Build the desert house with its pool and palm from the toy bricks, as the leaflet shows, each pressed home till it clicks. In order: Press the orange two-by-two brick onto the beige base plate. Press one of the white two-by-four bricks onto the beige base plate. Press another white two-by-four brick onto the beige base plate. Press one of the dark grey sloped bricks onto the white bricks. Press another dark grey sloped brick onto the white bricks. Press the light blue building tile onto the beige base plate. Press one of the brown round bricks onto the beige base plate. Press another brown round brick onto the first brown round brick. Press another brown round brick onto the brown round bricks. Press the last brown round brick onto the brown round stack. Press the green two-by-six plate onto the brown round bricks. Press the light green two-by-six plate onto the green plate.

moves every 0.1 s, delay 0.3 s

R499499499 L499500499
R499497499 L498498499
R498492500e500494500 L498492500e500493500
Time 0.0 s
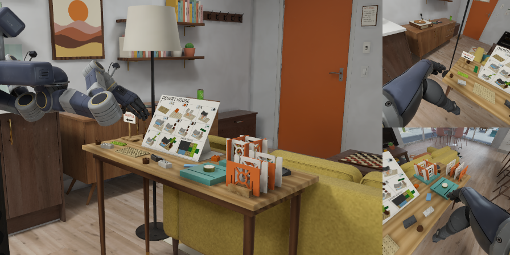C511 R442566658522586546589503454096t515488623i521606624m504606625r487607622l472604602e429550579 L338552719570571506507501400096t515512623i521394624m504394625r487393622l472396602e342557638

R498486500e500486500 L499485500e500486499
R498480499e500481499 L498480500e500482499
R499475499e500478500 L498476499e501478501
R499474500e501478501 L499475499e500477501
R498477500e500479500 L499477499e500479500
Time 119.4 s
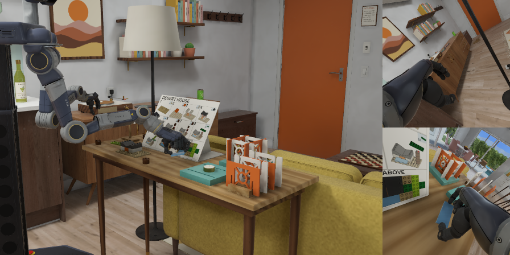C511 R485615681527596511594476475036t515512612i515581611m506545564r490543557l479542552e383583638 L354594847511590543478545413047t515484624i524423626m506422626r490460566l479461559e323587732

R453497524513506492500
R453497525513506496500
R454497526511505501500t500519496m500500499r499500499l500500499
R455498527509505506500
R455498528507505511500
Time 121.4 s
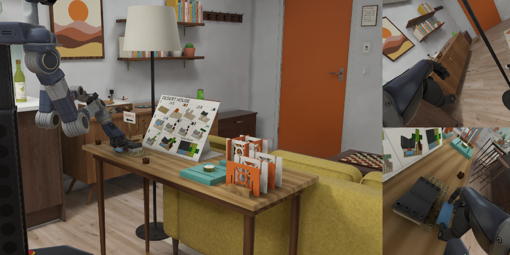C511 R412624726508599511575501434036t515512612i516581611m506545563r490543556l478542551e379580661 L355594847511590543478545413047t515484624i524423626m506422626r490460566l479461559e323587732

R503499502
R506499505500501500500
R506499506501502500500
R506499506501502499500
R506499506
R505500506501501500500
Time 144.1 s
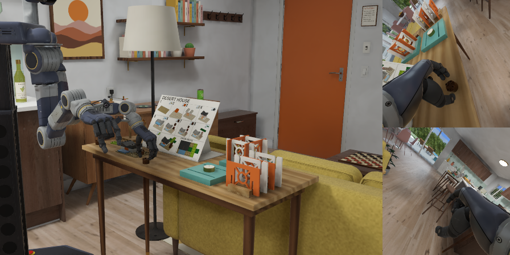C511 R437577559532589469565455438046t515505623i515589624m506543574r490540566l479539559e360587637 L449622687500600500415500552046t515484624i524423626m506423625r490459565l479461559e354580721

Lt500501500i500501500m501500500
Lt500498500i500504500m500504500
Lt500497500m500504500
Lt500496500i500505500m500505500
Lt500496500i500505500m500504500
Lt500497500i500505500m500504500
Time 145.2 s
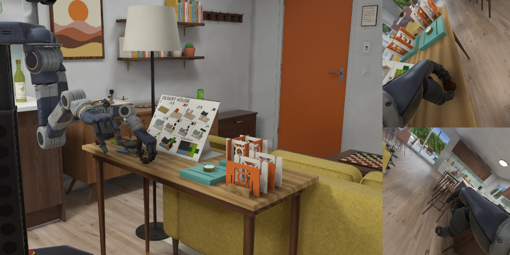C511 R437577559532589469565455438046t515505623i515589624m506543574r490540566l479539559e360587637 L449624688500600500415500552028t515476624i524433626m506434625r490459565l479461559e353581721

Lr499500497
L499493500t501485496i499509498m500507498r499500497l501499498
L499486500l500500498
L499480500t502484496r500500497l500500498
L499479501l500500498
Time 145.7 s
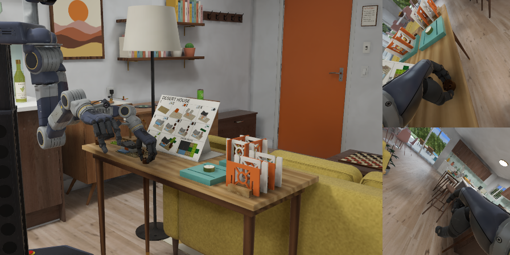C511 R437577559532589469565455438046t515505623i515589624m506543574r490540566l479539559e360587637 L449624688500600500415500552025t515474624i524434625m506434625r490459562l479461556e353581721

L499486501t502483495r500499497l500499498
Lt502482495i498510497m499508497l500499498
L499499500r500499498
Lt502482495r500499499l500499499
L498499501t502481495r500499499l500499499
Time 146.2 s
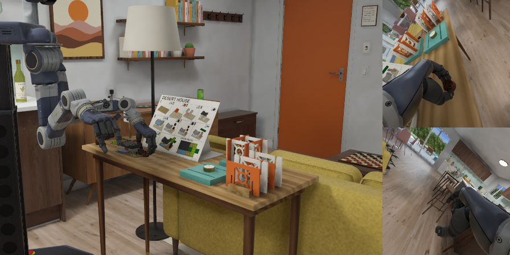C511 R437577559532589469565455438046t515505623i515589624m506543574r490540566l479539559e360587637 L449616688500600500415500552025t515474624i524434625m507434625r490460559l479460553e354580721

L497497507499501497500i499511497m500508497r500499499l500499499
L495494513498502494500t502480494m500509497r500499499
L491490522497503490500
L488488530496505488500t502479494
L486487539498506490500
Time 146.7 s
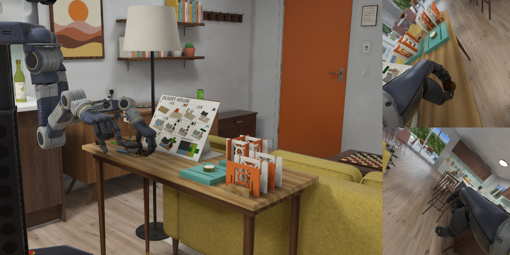C511 R437577559532589469565455438046t515505623i515589624m506543574r490540566l479539559e360587637 L449616688502600499415502553025t515473624i524434625m506434625r490458556l478459551e353581721

L486486545500507494500
L487490546503508503500
L489496542504507511500
L493505530503506512500
L496513518502504511500
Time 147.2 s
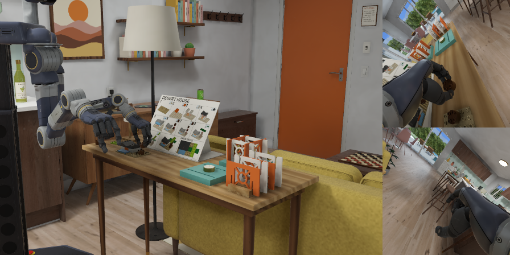C511 R437577559532589469565455438046t515505623i515589624m506543574r490540566l479539559e360587637 L443609706518598495422518560024t515473624i524434625m506434625r490457556l478458551e342585730

L498514508502502507500
L498512503i498512496m500509496e502500496
L498507500
L499502500
hold
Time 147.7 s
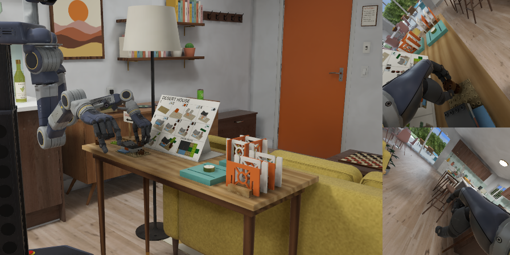C511 R438577559532589469565455438046t515505623i515589624m506543574r490540566l479539559e361587637 L439613720501600499427502568024t515473624i524434625m506434625r490457556l478458551e349584731

hold
L499502501500499501500
L499504501
L499504500500499501500
L499504500t503479494
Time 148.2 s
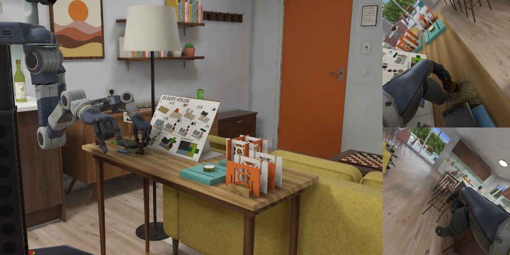C511 R437577559532589469565455438046t515505623i515589624m506543574r490540566l479539559e361587637 L439615720501600499427501568024t515473624i524434625m506434625r490457556l478458551e349584730

L499503500
L499503501
L499505501
L499507501
L499509501
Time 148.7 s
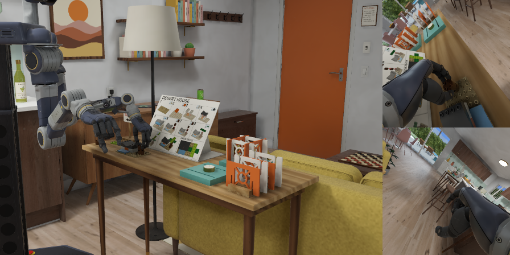C511 R437577559532589469565455438046t515505623i515589624m506543574r490540566l479539559e361587637 L439617720499600499426500567024t516474624i524434625m506434625r490457556l478458551e349584730

L499511500
L499510501
hold
L498505501t502478494i498509498
L498502501
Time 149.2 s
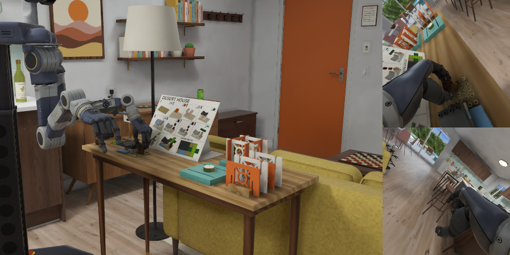C511 R437577559533589469565455438046t515505623i515589624m506543574r490540566l479539559e361587637 L440619720500600499426501567024t516474624i524435624m506435624r490457556l478458551e349584730

L499502501
hold
L498502501
hold
Lt501484496i499508498m500507498
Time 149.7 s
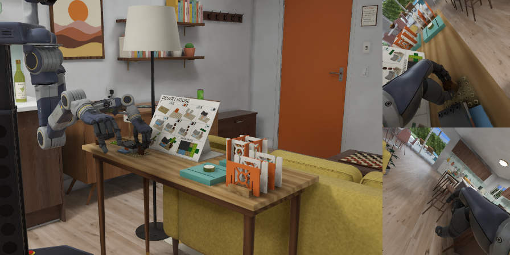C511 R437577559532589469565455438046t515505623i515589624m506543574r490540566l479539559e361587637 L440618720499600499426500567024t516474624i524434625m506435624r490457556l478458551e349584730

L498501501t500495499i500503499m500503499
Lt500501500i500499500m500499500
L498500501t500502500i500498500m500498500
Lt500503500i500497500m500497500
Lt500504500i500496500m500496500
L499498500t500505500i499494500m500493500r500500503l500502504
L499491500r500501504l500501503
L499482500500500499500m500497501r500502507l501502506
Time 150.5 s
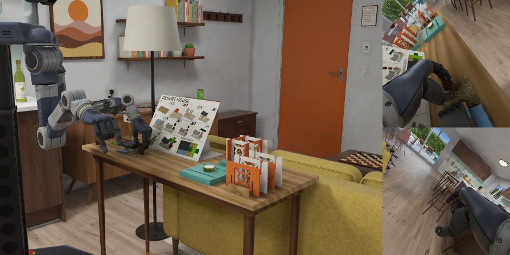C511 R437577559532589469565455438046t515505623i515589624m506543574r490540566l479539559e361587637 L439618720499600499426500567031t515477624i524431625m507431625r490457556l478458551e349584730

L499475502500498496500r500501504
L498471505500496493500t500503500i500497500m500497500r500499504l500500503
L496470511500494489500r500500502l500500502
L494472518499492486500m500498500r500500502
L494475525499491484500
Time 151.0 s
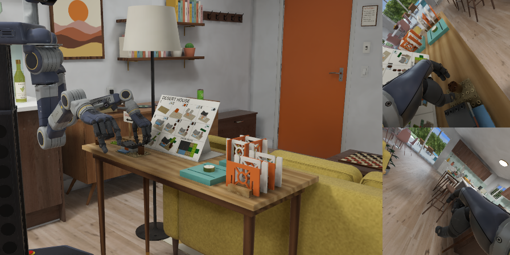C511 R437577559532589469565455438046t515505623i515589624m506543574r490540566l479539559e361587637 L439610721503600499424503565041t515481624i524426625m507425625r490459562l479461557e349584730

L494477530499490484500r500501501l501500501
L494480534499489485500r500501501
L494482536499489485500
L494482539499488486500r500500501
L493482541499487487500
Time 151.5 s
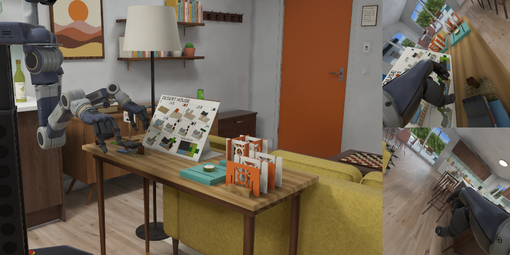C511 R437577559532589469565455438046t515505623i515589624m506543574r490540566l479539559e361587637 L438596733530595501418525552046t515484624i524423625m507423625r490459565l479461559e337587733

L493483545500486489500
L494484548499486490500
L494485549499485492500
L494485550499484494500
L495485550498484497500
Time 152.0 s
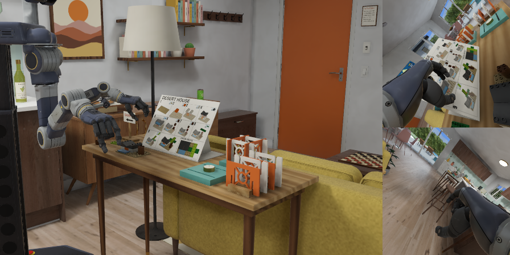C511 R437577559532589469565455438046t515505623i515589624m506543574r490540566l479539559e361587637 L436586756551586510417546532046t515484624i524423625m507423625r490459566l479461559e326587736

L495486550497483499500
L495488551497482500500
L495488551497482501500e533496498
L495489550497483501500e538494499
L495490549497483501500
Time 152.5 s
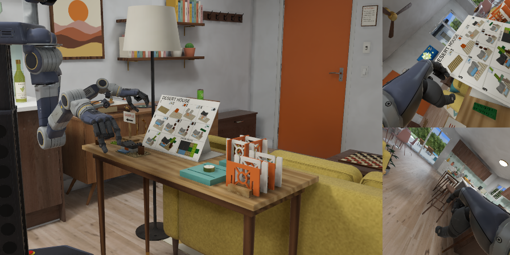C511 R437577559532589469565455438046t515505623i515589624m506543574r490540566l479539559e361587637 L433578784552583522415552503046t515484624i524423625m507423625r490459566l479461559e331587735

L495491550497482501500
L495491550496481500500
L495492549496482498500
L495494549497482496500
L495496547498483494500
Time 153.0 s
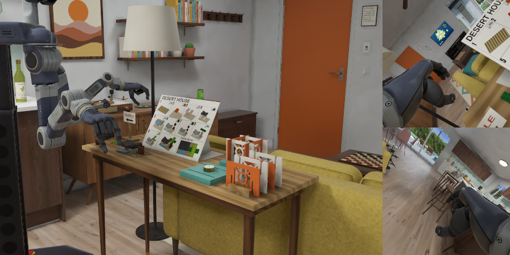C511 R437577559532589469565455438046t515505623i515589624m506543574r490540566l479539559e361587637 L431573812541585532418550472046t515484624i524423625m507423625r490459566l479461559e350584736

L495499544498484492500
L495506535499487492500
L496512524500490493500
L498513511500495496500e500500497
L499511502
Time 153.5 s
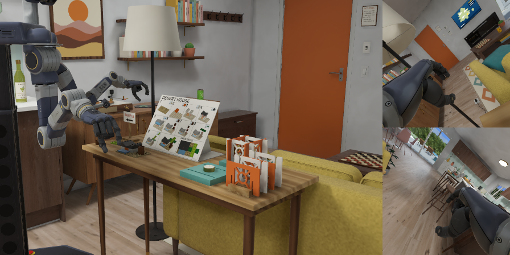C511 R437577559532589469565455438046t515505623i515589624m506543574r490540566l479539559e361587637 L428571837538584539437555445046t515484624i524423625m507423625r490459566l479461559e364578741

L500506499
hold
L499500500
hold
hold
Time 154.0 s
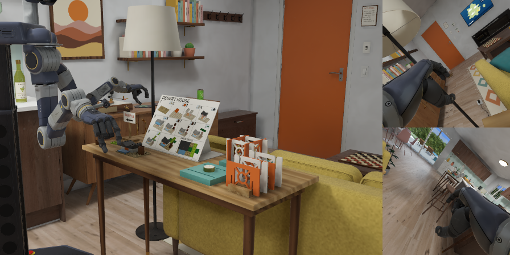C511 R437577559532589469565455438046t515505623i515589624m506543574r490540566l479539559e361587637 L428576842540582541443557441046t515484624i524423625m507423625r490459566l479461559e364578741

B501495506
B502486517
B504476529
B506466539
B509458549
B510451558
B512445565
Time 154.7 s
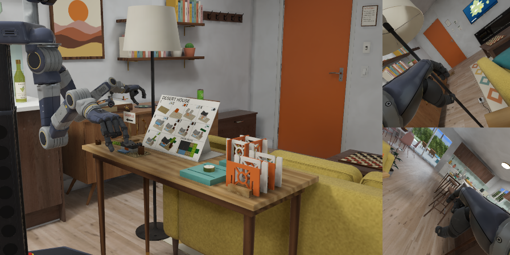C511 R445576561534589470567455442046t515505623i515589624m506543574r490540566l479539559e365587634 L422577843538582543446557438046t515484624i524423625m507423625r490459566l479461559e363578738

B513441571
B514438575
B514436577
B515436577
B514438575
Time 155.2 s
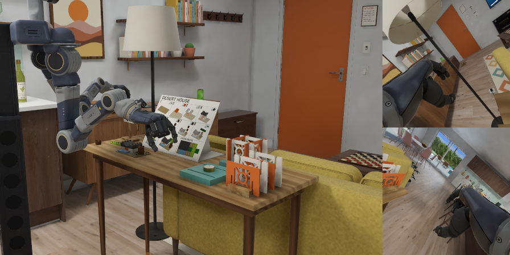C511 R484576567540589479579455458046t515505623i515589624m506543574r490540566l479539559e390587621 L398577836527582550461557428046t515484624i524423625m507423625r490459566l479461559e365578721

B513441571
B512446565
B510452558
B508459549
B506467539
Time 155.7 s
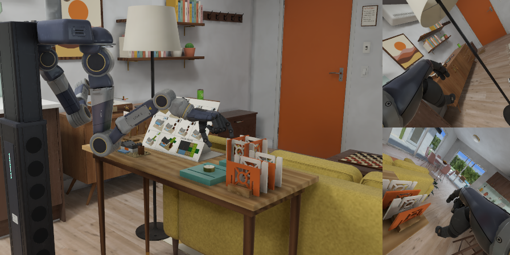C511 R530577587544589491588455482046t515505623i515589624m506543574r490540566l479539559e423587613 L371576821512582556483557420046t515484624i524423625m507423625r490459566l479461559e371578702

B505476529
B503486517
hold
hold
hold
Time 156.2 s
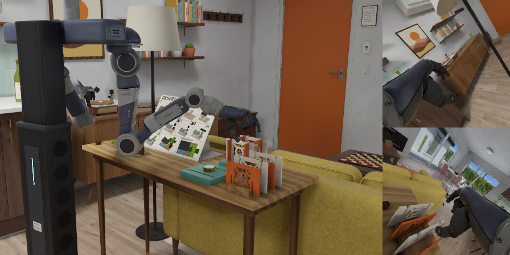C511 R554577606545589499589455498046t515505623i515589624m506543574r490540566l479539559e444587613 L357576809502582557497557418046t515484624i524423625m507423625r490459566l479461559e377578692

hold
hold
hold
hold
hold
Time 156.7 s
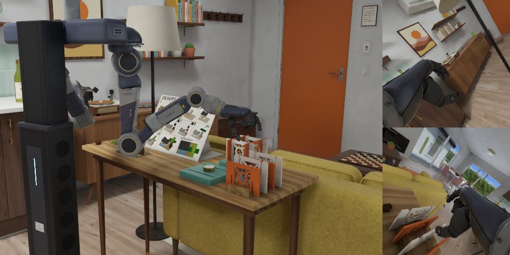C511 R554576608545589499589455499046t515505623i515589624m506543574r490540566l479539559e445587613 L355577809501582557498557418046t515484624i524423625m507423625r490459566l479461559e377578691

hold
Rt500499500i500502500m500500502
Rt500494501i502507501m499502516
Rt500489501i505509502m498520539
Rt500488500i506513500m499544546
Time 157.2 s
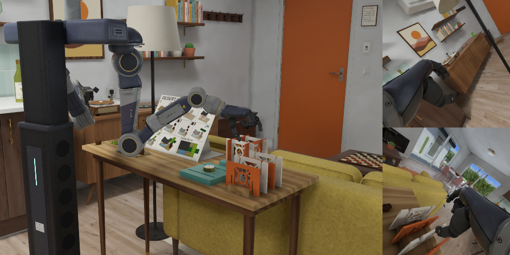C511 R555577608545589499589455499046t515505623i515589624m506543574r490540566l479539559e445587613 L356577809501582557498557418046t515484624i524423625m507423625r490459566l479461559e378578691

Rt500489499i506507500m501553532
Ri504506499m502543512
Rm501524501
hold
Rm500504500
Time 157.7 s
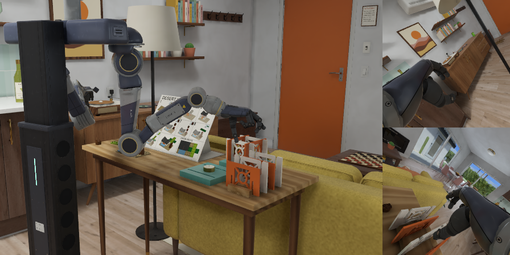C511 R555577608545589499589455499087t515491624i522604625m505582624r490540566l479539559e445587613 L356577809501582557498557418046t515484624i524423625m507423625r490459566l479461559e378578691

hold
hold
R504499507499497501500t500507502i500497501m500497500
R508499515497493501500t500515502i500489501m500489500
R513499524496489501500t500515501i500489500m500488500
R517499531495486501500t500511500i500491499m500488500
